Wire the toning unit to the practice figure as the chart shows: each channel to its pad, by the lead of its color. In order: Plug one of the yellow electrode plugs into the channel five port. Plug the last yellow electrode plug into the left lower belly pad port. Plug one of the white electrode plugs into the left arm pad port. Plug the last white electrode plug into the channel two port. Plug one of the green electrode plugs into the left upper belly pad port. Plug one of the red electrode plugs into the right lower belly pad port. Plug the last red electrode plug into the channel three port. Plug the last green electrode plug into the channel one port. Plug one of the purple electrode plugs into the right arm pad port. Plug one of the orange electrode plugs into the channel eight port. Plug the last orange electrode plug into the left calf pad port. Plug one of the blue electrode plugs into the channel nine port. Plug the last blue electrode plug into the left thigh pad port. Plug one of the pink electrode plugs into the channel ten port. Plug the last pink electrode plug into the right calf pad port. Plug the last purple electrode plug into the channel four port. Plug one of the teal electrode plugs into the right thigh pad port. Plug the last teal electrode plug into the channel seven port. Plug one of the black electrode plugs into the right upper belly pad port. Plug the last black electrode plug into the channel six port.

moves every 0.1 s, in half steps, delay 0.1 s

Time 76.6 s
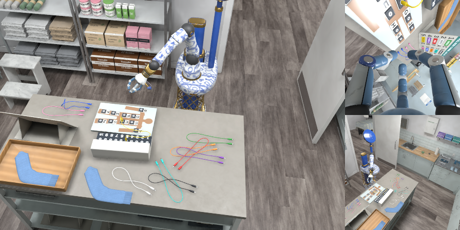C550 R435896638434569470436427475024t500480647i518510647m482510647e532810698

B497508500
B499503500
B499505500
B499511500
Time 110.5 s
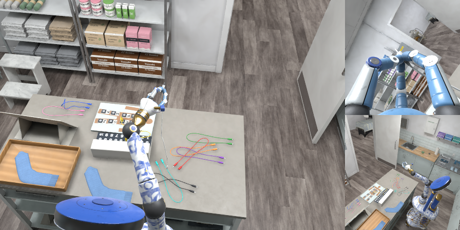C550 R499750499547486587507599512001t500495642i510501644m491501644e492806383

R553442507508500499500
R531468504506500499500
R512488502
hold
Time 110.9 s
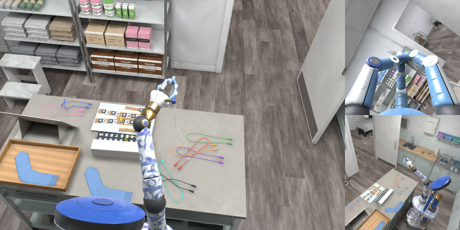C550 R506742500547483587508599515001t500495642i510501644m491501644e492806387

hold
hold
hold
hold
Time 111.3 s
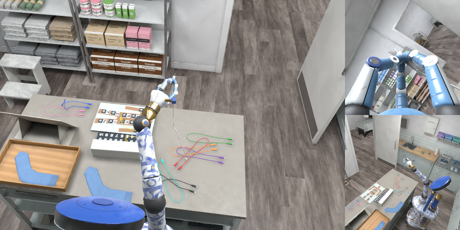C550 R506742500547483587508598515001t500495642i510501644m491501644e492806387

hold
hold
hold
hold
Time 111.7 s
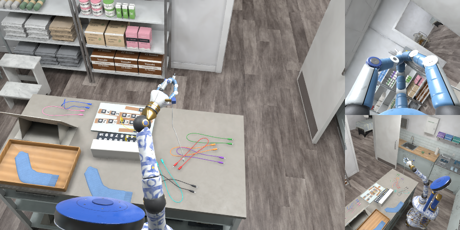C550 R506742500547483587508598515001t500495642i510501644m491501644e492806387

R500500500
hold
hold
hold
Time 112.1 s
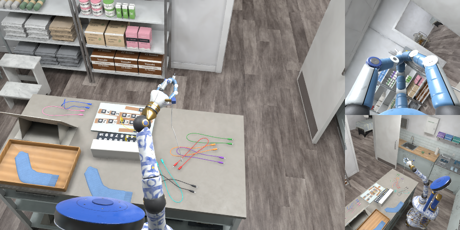C550 R506742500547483587508598515001t500495642i510501644m491501644e492806387

hold
hold
hold
hold
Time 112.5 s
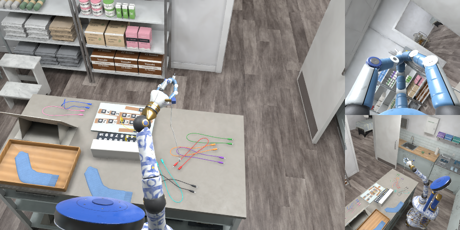C550 R506742500547483587508598515001t500495642i510501644m491501644e492806387

hold
hold
hold
hold
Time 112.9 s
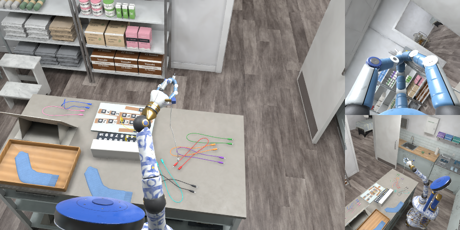C550 R506742500547483587508598515001t500495642i510501644m491501644e492806387

hold
B500498500
B499493500
B498488501
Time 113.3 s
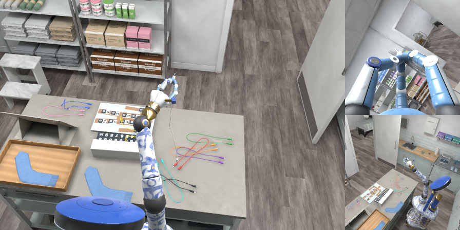C550 R507742500547483587508598515001t500495642i510501644m491501644e493806386

B497482501
B497477501
B496472502
B495468502
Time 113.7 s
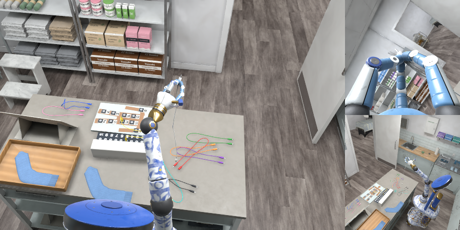C550 R517742497547483587508598515001t500495642i510501644m491501644e503806384

B495463502
B495459502
B494456502
B493453502
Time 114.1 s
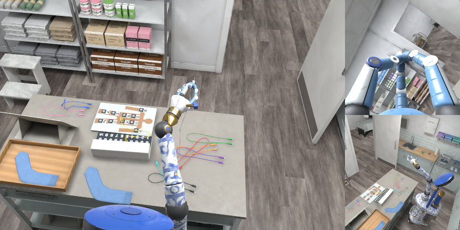C550 R533742492546483587508598515001t500495642i510501644m491501644e520806379

B493451503
B493448503
B492446503
B492446503
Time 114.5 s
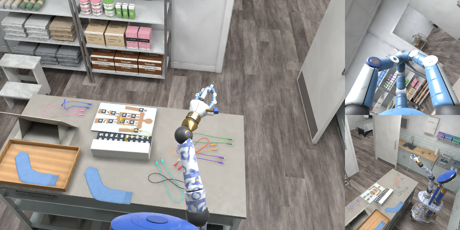C550 R554742486545483587508598515001t500495642i510501644m491501644e542806373

B493446503
B493445503
B492446503
B492447503
